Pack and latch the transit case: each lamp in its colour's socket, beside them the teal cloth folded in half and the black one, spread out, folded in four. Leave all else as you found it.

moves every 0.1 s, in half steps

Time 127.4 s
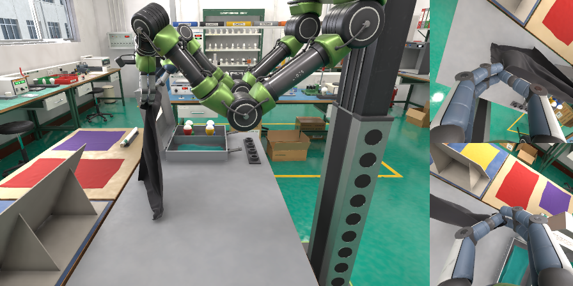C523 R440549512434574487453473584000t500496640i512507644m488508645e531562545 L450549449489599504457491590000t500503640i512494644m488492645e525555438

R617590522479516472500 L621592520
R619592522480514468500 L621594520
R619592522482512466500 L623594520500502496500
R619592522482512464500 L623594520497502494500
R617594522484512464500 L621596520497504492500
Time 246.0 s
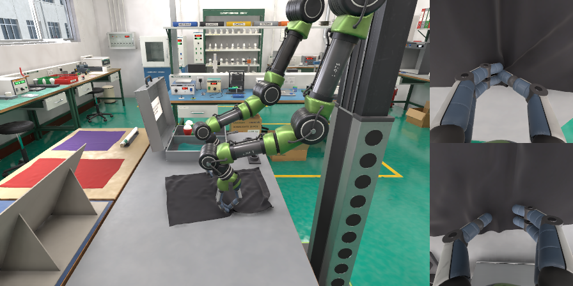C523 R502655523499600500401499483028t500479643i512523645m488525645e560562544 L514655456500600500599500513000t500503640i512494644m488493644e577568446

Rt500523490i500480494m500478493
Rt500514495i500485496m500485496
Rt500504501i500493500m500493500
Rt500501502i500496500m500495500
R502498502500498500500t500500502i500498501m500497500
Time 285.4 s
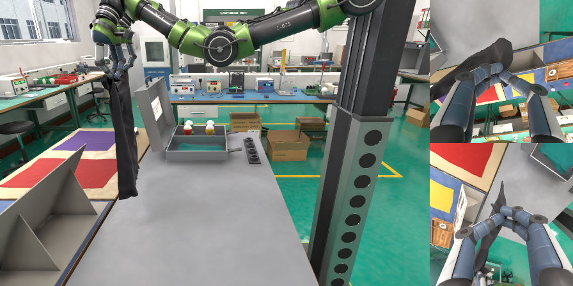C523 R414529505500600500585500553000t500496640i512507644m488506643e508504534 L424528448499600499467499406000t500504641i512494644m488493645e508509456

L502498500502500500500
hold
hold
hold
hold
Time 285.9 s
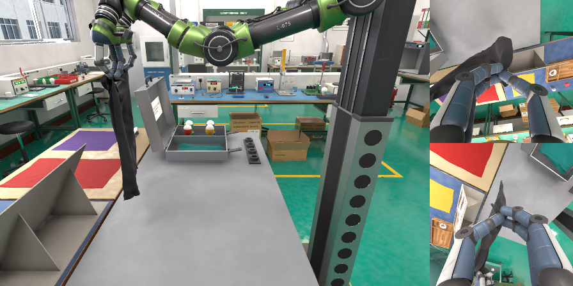C523 R414529505500600500585500553000t500496640i512507644m488506643e508504534 L423528448499600500467500406000t500504641i512494644m488493645e508509456

hold
hold
hold
hold
hold
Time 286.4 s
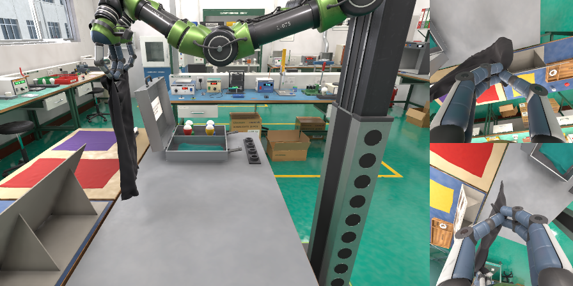C523 R414529505500600500585500553000t500496640i512507644m488506643e508504534 L423528448499600500467500406000t500504641i512494644m488493645e508509456

hold
hold
hold
R507502505 L508504497498518500500
R509508509 L509508495498534500500
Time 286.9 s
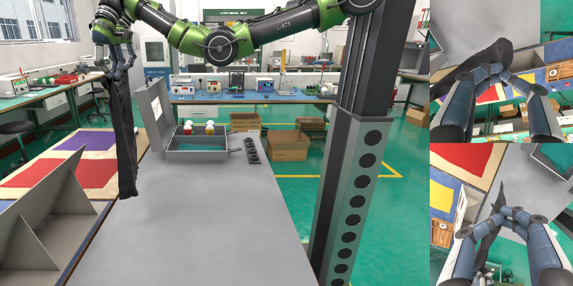C523 R414529505500600500585500553000t500496640i512507644m488506643e508504534 L424528448499600500465500406000t500504641i512494644m488493645e508509456

R510512513 L513512490500548500500
R510512515 L513512490500552500500
R510512515 L513514488500554500500
R510514515 L513514490500556500500
R510514513 L513512488500556500500
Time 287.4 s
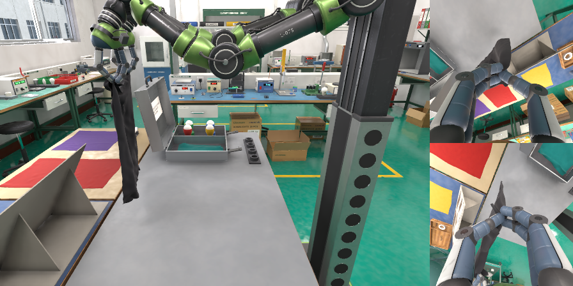C523 R415532507500600500585500553000t500496640i512507644m488506643e509508535 L425531446500600500435500424000t500504641i512494644m488493645e512519453

R510514513 L513512490500552500500
L509508493500536500500
L506504497500520502500
hold
hold
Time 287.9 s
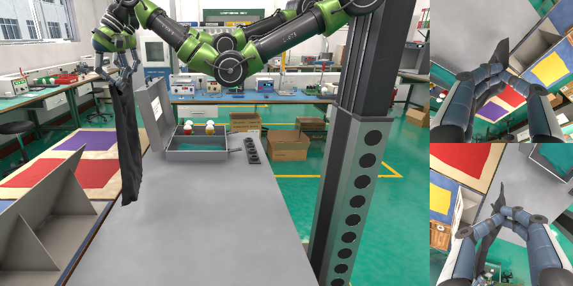C523 R416534509500600500585500553000t500496640i512507644m488506643e510510536 L427533445500600500419499442000t500504641i512494644m488493645e515523450

hold
R504498501
hold
hold
hold
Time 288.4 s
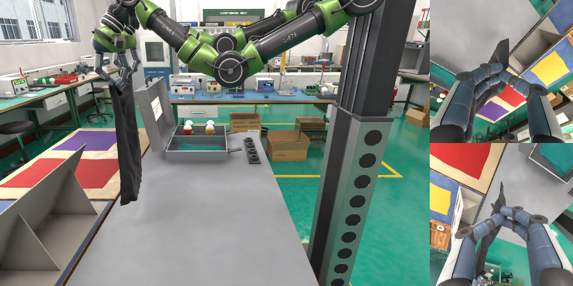C523 R416534509500600500585500553000t500496640i512507644m488506643e510510536 L426533445499600500419499442000t500504641i512494644m488493645e515524450

hold
hold
hold
hold
hold
hold
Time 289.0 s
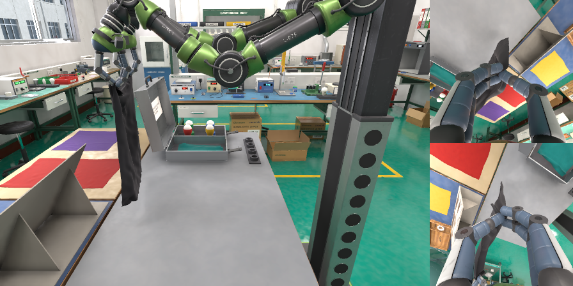C523 R416534509500600500585500553000t500496640i512507644m488506643e510510536 L426533445499600500419499442000t500504641i512494644m488493645e515524450

R508502503 L510502501
R535520508 L537520504
R568542514500498500500 L569542508
R593560521 L594560511
R608566523 L606566513500498498500
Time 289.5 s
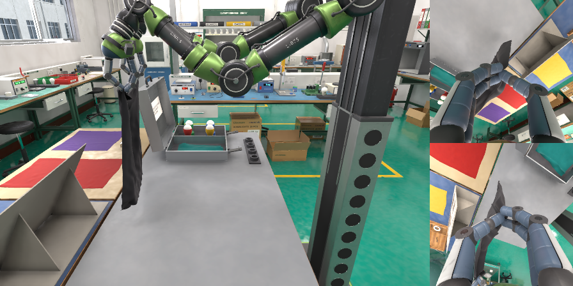C523 R423539511499600500584501554000t500496640i512507644m488506643e515522537 L434539446499600500419499442000t500504641i512494644m488493645e521532451

R612570523500498498500 L610570513
R612576523 L613576514
R614582522500496498500 L615582514
R616588522 L617588516500498498500
R620590522 L619590518
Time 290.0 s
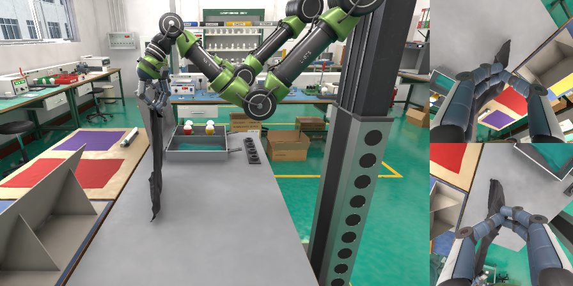C523 R445555515499600499583501555000t500496640i512507644m488506643e533544541 L456554448499600500419499441000t500504641i512494644m488493645e540551451

R621592521500498498500 L621592517
R623592521500496498500 L621592517500498500500
R621592519 L621592517
R619594520 L619594518
R617596518502498498500 L615596516500498498500
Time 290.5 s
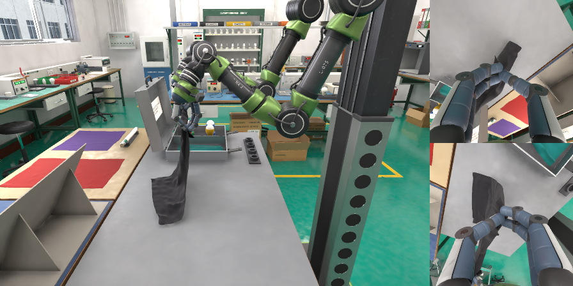C523 R469573519500600499582501557000t500496640i512507644m488506643e557561546 L480573452499600500420499440000t500504641i512494644m488493645e566565450

R611598519502496500500 L611598517
R607596519500494500500 L607598515
R601598518500492500500 L602598514500498500500
R599598518500492498500 L598600512500498500500
R597600516500492498500 L596600512
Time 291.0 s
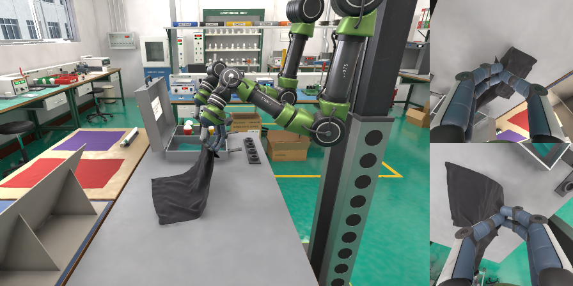C523 R490593523500600499580500560000t500497640i512507644m488506643e583569552 L501593455499600499421499439000t500504641i512494644m488493645e593569445

R595602517500494500500 L596602512500498500500
R595602517500494500500 L594602513
R595602517500492500500 L594602513500498500500
R595602517500492500500 L594602513
R595602517500492500500 L596602512502496500500
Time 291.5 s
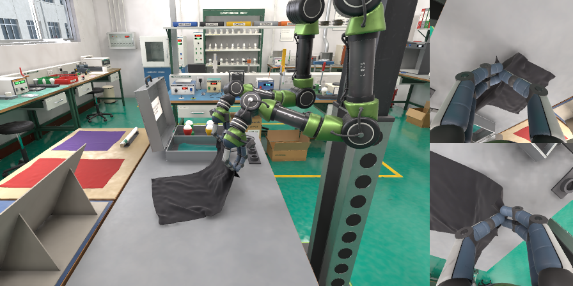C523 R509614526500600500577500564000t500497640i512507644m488506643e606569558 L520614458499600499422499438000t500504641i512494644m488493645e614567437

R595602517500494500500 L596602512
R595602517500494500500 L596602512
R597602516500492500500 L594602511500498500500
R595600517 L592602511
R591594515500492500500 L588596509500498500500
